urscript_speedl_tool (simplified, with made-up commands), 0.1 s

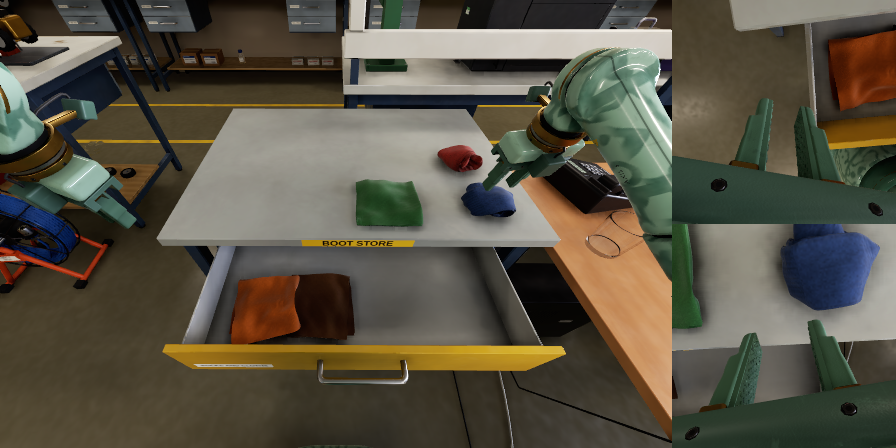R 327 325 397, 0 96 28, 99 -4 16, 40. L -346 297 277, -1 98 18, 94 7 -33, 20. Base. Head 0 49. Camera 1262, 0 75 66, 100 0 0

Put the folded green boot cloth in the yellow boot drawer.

right: speedl(in_tool([0.071, -0.148, 0.074, 0.06, -0.27, 0.13]), a=5)
right: rq_move(163)
left: speedl(in_tool([0.000, 0.000, 0.000, 0.00, 0.00, 0.00]), a=5)
left: rq_move(208)
set_base([0.000, 0.000, 0.00])
set_head([0.00, 0.00])
